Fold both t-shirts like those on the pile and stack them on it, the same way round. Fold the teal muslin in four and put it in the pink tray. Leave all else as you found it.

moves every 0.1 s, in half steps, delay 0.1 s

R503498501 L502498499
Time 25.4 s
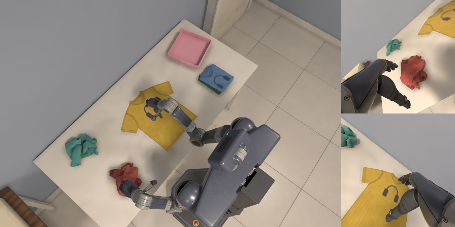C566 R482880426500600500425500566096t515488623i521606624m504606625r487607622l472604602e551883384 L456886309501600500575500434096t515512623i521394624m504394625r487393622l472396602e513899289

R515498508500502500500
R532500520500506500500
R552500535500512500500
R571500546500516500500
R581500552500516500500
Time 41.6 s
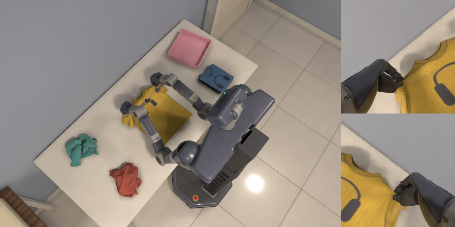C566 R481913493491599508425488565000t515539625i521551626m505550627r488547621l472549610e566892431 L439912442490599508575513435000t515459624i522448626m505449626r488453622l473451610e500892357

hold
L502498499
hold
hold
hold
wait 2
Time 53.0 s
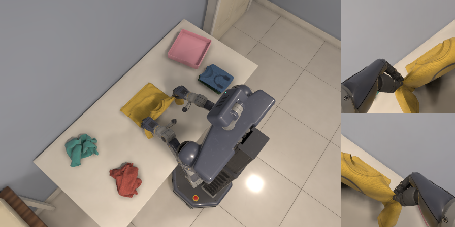C566 R517900462471592525431462561000t515539625i521552626m505550627r488547621l472549610e617898412 L473900412471592526569538439000t515458624i522449626m505448626r488453622l473451610e547898326

R539544466495500494500 L539544466493498495500e563468470
R539544466495500494500 L539544466495500494500e563464470
R542544467495500494500 L541544465496500495500e556464469
R543542464495500494500e556472495 L541542465496500495500e551464467
R543540464495500494500 L541540465495500494500
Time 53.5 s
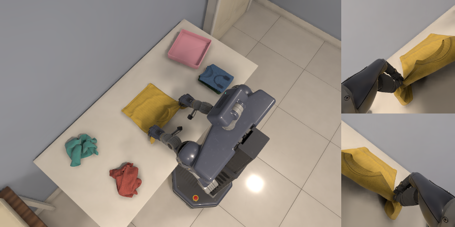C566 R528913453476595520429469563000t515539625i521552626m505550627r488547621l472549610e633892408 L484913402476595520572532438000t515458624i522449626m505448626r488453622l473451610e563889316

R543538464495500494500 L543538464495500494500
R544538463495500494500 L543538461495500494500
R543534461494500492500 L543534461494500492500
R545532460494500492500 L545532460494500492500
R543528461494500492500 L543528461492500493500
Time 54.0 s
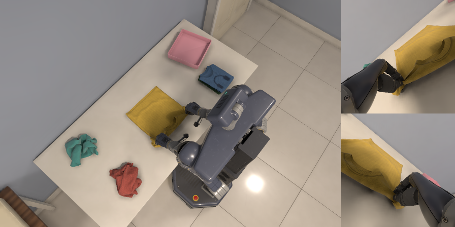C566 R540923442482597516427476564000t515539625i521552626m505550627r488547621l472549610e646883405 L496923392482597516573524436000t514458624i522449626m505448626r488453622l473451610e575877308

R536522469495500494500 L536522469495500494500
R525514479496500495500 L524514480496500495500
R513506489 L512508488
L503502496
hold
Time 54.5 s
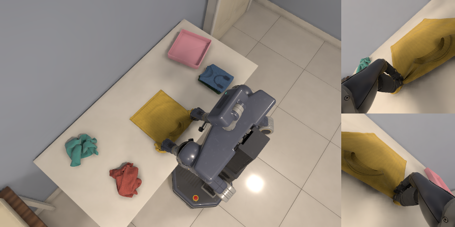C566 R549928435487598511426482565000t515539625i521552626m505550627r488547621l472549610e653876402 L504929384487598511574517435000t514458624i522449626m505448626r488453622l473451610e581868304

hold
hold
hold
R498502501 L497500499
L496502500
hold
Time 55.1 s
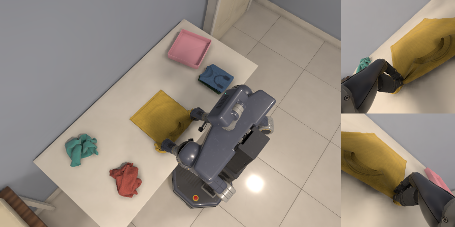C566 R548929435487598511426483565000t515539625i521552626m505550627r488547621l472549610e652876402 L504928384487598511574517435000t514458624i522449626m505448626r488453622l473451610e580869304

L500500500
hold
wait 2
R501500497499500498500t504534483i498483492m500490494r500502501l500502500 L501502497499500498500t504470485i497518492m499509495r500498500l499498500
R503502496498500496500t502514493i499498497m499504498r499512502l498511501 L503502496498500496500t502489494i498501499m499497498r500493500l497489501
R505502496496498497500t500491498i499514500m499518499r499521501l499521501 L503502496498500496500t501513500i499487500m499486500r499476502l498481501
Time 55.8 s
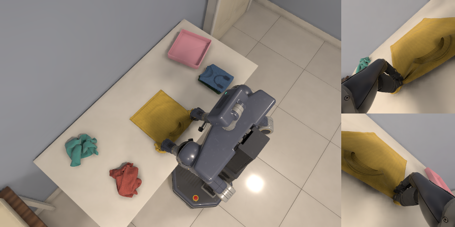C566 R549929435488599511426484565000t515540625i522552626m505551627r487548622l472550610e652876402 L504929384488599511574516435000t514458624i522448626m504448626r488452622l472450610e580869304

R505502497496498497500t500481500i499517500m499519499r500522499l500522500 L502502495496500497500t501522501i500482500m500481500r499474501l500480500
R505500497498500496500t500477501i500519499m500516499r501515499 L504500494496500497500t501524501i500480498m500483500r500484499
R505500496498500496500t500487501i500510500l502506499 L505500496498500496500t500513501i500489499m500491500r501494498l501493499
R503502496496500495500t500496500m500503500l501503499 L505502497498500496500t500503500m500497500l501495499
R503502496 L503502496496500497500
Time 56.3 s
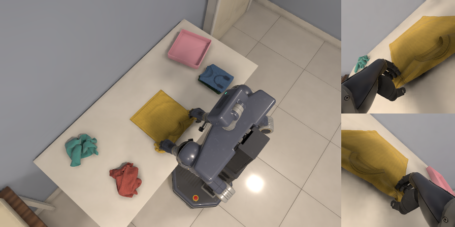C566 R550929434491599508425488565038t515520624i521573625m504572625r488573622l472574610e653876403 L505929383491599508575513435038t515480624i521427625m504427625r487427622l471428610e580869303

R505502496498500496500t500501500i500499500 L503502496496500495500
R505502496498500496500 L503500496
L504500498499500498500
hold
hold
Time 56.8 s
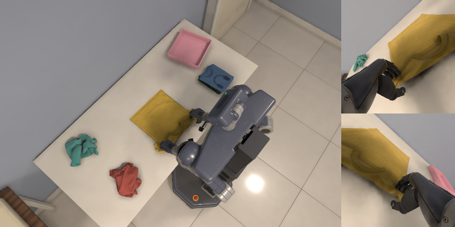C566 R551930433493600506425491566037t515521624i521573626m504573625r488573622l472575609e652876403 L506930382493600506575509435037t515479624i521427625m504427625r488427622l472425609e579869303

hold
R504484498 L501484497
R505466497 L504468494
R507450497e506494508 L504452494
R505440497499500498500e503500510 L502440495
R504436503496500497500e493510508 L497434495496500497500
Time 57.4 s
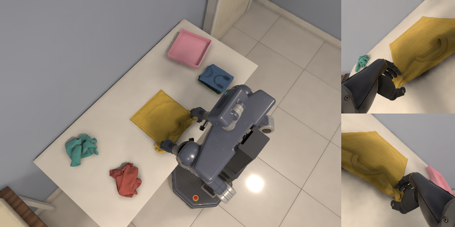C566 R552923433493600506425491566037t515521624i521573626m504573625r488573622l472575609e654875404 L507923381493600506575509435037t515479624i521427625m504427625r488427622l472425609e580867302

R500434509496500495500e478524506 L491434495496500495500
R496436515496500495500e461538506 L482438500496500495500
R494450516497500495500e458540505 L485458501497500495500
R497476508498500496500e475524503
hold
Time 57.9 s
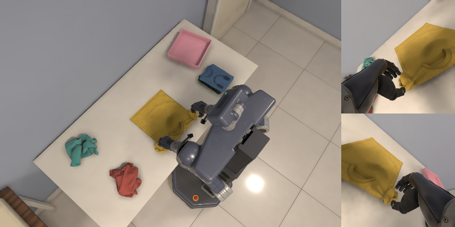C566 R552906435496600503425495566037t515521624i521573626m504573625r488573622l472575609e647882405 L505907381496600503575505434037t515479624i521427625m504427625r488427622l472425609e577873306

L502500499
hold
R500498500 L500498500
R498490501e500490500 L500490500e500490500
R498474501e500474500 L499474498e500472500
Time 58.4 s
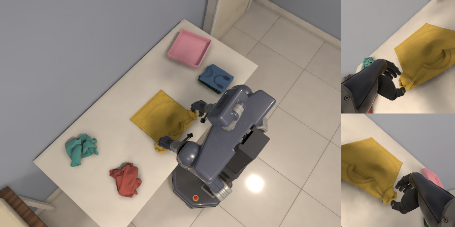C566 R552905435497600503425496566037t515521624i521573626m504573625r488573622l472575609e646883406 L505907381497600503575504434037t515479624i521427625m504427625r488427622l472425609e577874306

R500460500e500462500 L499460498e500462500
R502450499e496462500 L500452500e499462503
R499452498e496464500 L500452500e497464504
R499458498e498462501 L500456500e498462501
R500462500e500460500 L500460500e500460500
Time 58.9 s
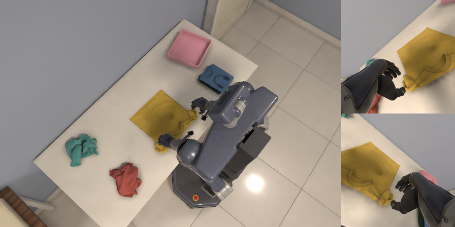C566 R552894435497600503425496566037t515521624i521573626m504573625r488573622l472575609e645874406 L505896381497600503575505435037t515479624i521427625m504427625r488427622l472425609e577865306

R500468500e506456499 L500470500e501456497
R500484500e508464498 L500484500e503466496
L500496500
hold
hold
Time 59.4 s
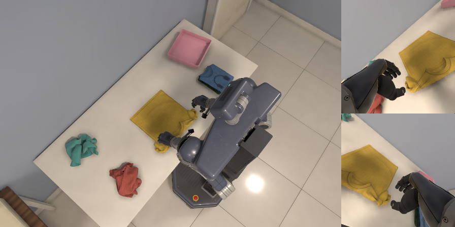C566 R552888435497600503425496566037t515521624i521573626m504573625r488573622l472575609e646865405 L505889381497600503575504434037t515479624i521427625m504427625r488427622l472425609e577856306

hold
R487510500499496498500 L497510512497504499500
R471522501498492496500 L494522529497510499500
R459538502497488495500 L492536544496514497500
R452548501497484495500 L493546550493516495500
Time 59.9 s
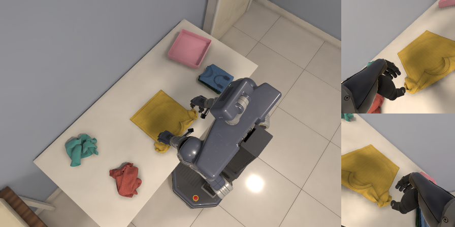C566 R549891435498600502423497564037t515521624i521573626m504573625r488573622l472575609e643868406 L504892384497600502573503432037t515479624i521427625m504427625r488427622l472425609e574861308

R453556498495482494500 L493552550493518495500
R458558496495482494500 L496556546495518494500
R464562495497480493500 L499560538495518494500
R471566494497480493500 L501564530493520495500
R480568492495482494500 L504568522493520495500
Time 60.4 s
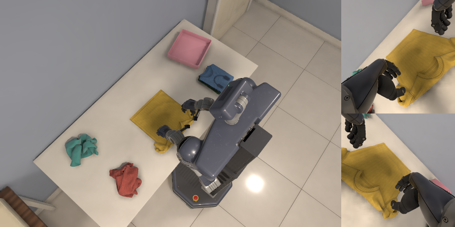C566 R537906435505600498413505550037t515521624i521573626m504573625r488573622l472575609e631875409 L503907396503600495561495421037t515479624i521427625m504427625r488427622l472425609e561873317

R489570492496484495500 L505568515496516495500
R497570490499490498500 L508570507498508496500
R503566488 L513568498
R507552488 L513552494
R509536491 L510534493501500502500
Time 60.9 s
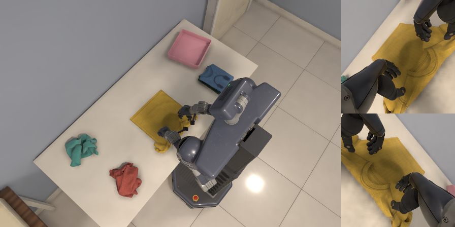C566 R534926433510599496408510539037t515521624i521573626m504573625r488573622l472575609e630876410 L505926400506599490551489415037t515479624i521427625m504427625r488427622l472425609e558875318

R506518495 L505518496
hold
hold
hold
hold
hold
